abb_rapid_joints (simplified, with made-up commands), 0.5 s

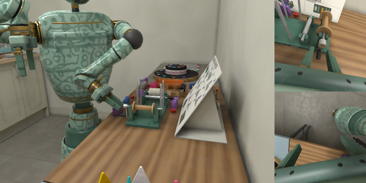R joints 102 64 -77 125 -125 129 -57, 387 -273 281, 0 0 -100, -96 29 0, 110. L joints 94 -9 -126 102 114 -139 36, 418 67 78, 58 58 -57, 70 -71 0, 34. Torso joints 321. Base. Camera 1240 -286 424, -84 46 -30, 49 87 -3
T_ROB_R: MoveAbsJ [101.8,63.5,-76.5,124.5,-124.9,128.8,-57.0], v10, fine, tool0;
T_ROB_R: g_MoveTo 110.0;
T_ROB_L: MoveAbsJ [94.1,-8.6,-126.3,101.9,113.8,-139.3,36.2], v10, fine, tool0;
T_ROB_L: g_MoveTo 33.8;
Set_torso [320.8];
Set_base [0.0,0.0,0.0];

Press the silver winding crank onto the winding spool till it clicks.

T_ROB_R: MoveAbsJ [102.1,63.6,-76.4,124.6,-124.9,129.1,-57.1], v10, fine, tool0;
T_ROB_L: MoveAbsJ [93.2,-4.4,-124.9,102.2,110.7,-140.4,33.6], v50, fine, tool0;
Set_torso [319.3];
Set_base [0.2,0.2,0.0];
